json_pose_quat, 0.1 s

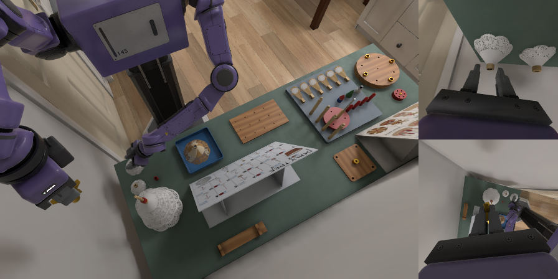R 601 -205 588, 9 -17 -98, -88 -47 0, 10. L 350 -231 59, -15 -69 -71, 98 -21 0, 36. Camera 768 14 973, -38 10 -92, 39 92 -6
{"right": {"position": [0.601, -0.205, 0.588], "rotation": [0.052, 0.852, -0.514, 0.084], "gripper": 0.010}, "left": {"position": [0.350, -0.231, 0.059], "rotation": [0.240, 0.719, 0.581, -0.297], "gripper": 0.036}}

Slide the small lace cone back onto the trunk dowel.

{"right": {"gripper": 0.000}, "left": {"rotation": [0.241, 0.719, 0.581, -0.296], "gripper": 0.000}}
